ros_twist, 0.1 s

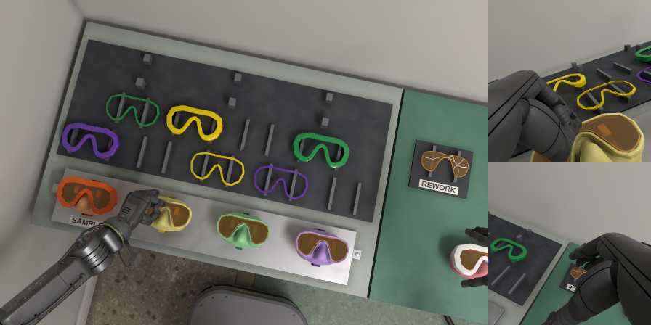R 483 -318 293, -1 46 -89, 100 3 0, 81, tips 12 -9 104, 18 87 105, 3 88 106, -10 88 102, -23 85 88. L 463 296 84, 23 -50 -84, -96 0 -26, 0, tips 19 -37 68, 15 -39 104, 5 -37 62, -8 -34 55, -19 -33 50. Base. Camera 446 114 1146, 14 2 -99, 21 -98 1

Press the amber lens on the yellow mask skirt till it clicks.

right_twist: {linear: {x: 0.000, y: 0.000, z: 0.000}, angular: {x: 0.00, y: 0.00, z: 0.00}}
right_gripper: {position: 0.081}
right_thumb: {thumb_x: 0.000, thumb_y: 0.000, thumb_z: 0.000}
right_index: {index_x: 0.000, index_y: 0.000, index_z: 0.000}
right_middle: {middle_x: 0.000, middle_y: 0.000, middle_z: 0.000}
right_ring: {ring_x: 0.000, ring_y: 0.000, ring_z: 0.000}
right_little: {little_x: 0.000, little_y: 0.000, little_z: 0.000}
left_twist: {linear: {x: -0.009, y: -0.003, z: -0.032}, angular: {x: 0.00, y: 0.00, z: 0.00}}
left_gripper: {position: 0.000}
left_thumb: {thumb_x: 0.000, thumb_y: 0.000, thumb_z: 0.000}
left_index: {index_x: 0.000, index_y: 0.000, index_z: 0.000}
left_middle: {middle_x: 0.000, middle_y: 0.000, middle_z: 0.000}
left_ring: {ring_x: 0.000, ring_y: 0.000, ring_z: 0.000}
left_little: {little_x: 0.000, little_y: 0.000, little_z: 0.000}
cmd_vel: {linear: {x: 0.000, y: 0.000}, angular: {z: 0.00}}
